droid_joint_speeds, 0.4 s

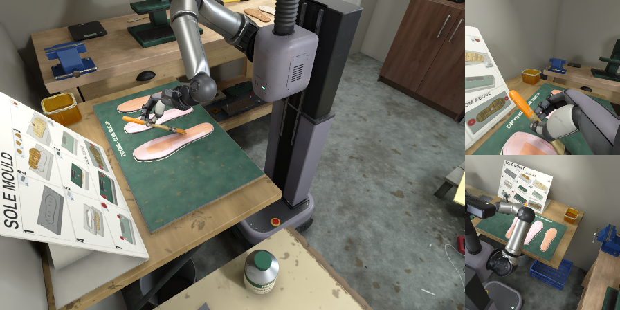R joints 128 4 57 102 81 97 8, 522 -4 114, 70 -1 -71, 5 -100 7, 9, tips 12 27 104, 19 50 104, 5 48 106, -9 36 47. Torso joints 703. Base. Camera 642 639 597, -37 -59 -72, -84 54 0

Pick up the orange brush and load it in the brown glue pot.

[-0.26, -0.20, -0.20, -0.89, -0.26, -0.32, -0.39, 1.00, 0.000, 0.000, 0.000, 0.000, 0.000, 0.000, 0.000, 0.000, 0.000, 0.000, 0.000, 0.000, 0.000, 0.000, 0.000, 0.000]
